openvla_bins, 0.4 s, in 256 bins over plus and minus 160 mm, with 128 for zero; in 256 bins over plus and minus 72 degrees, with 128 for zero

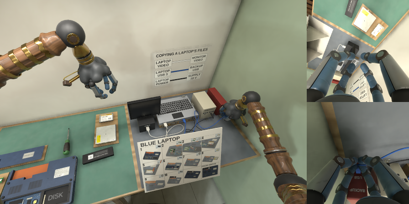R 512 97 1014, -2 41 91, -86 -47 19, 8, tips 0 -14 179, 14 -1 179, 2 14 179, -14 -1 180. L -229 -53 684, 13 58 80, -99 8 10, 30, tips 0 25 179, 24 0 179, 0 -25 179, -24 0 179. Base. Camera 862, 0 -68 -73

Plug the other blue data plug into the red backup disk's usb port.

128 126 126 128 128 128 12 128 128 128 128 128 128 126 127 128 129 129 128 128 128 128 128 128 128 39 128 128 128 128 128 128 128 128 128 128 128 128 128 128 128
